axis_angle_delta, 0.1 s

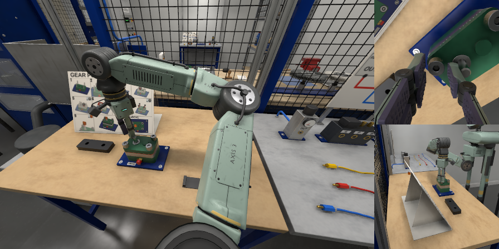R 552 300 969, 0 0 -100, -61 -79 -1, 29. Base. Camera 240 16 1296, 76 14 -63, 18 -98 0

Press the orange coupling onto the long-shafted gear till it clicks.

position: 0.8 -1.7 3.3; rotation: 0.37 -0.93 0.00 2.5; gripper: 4.6
base: 0.0 0.0 0.0
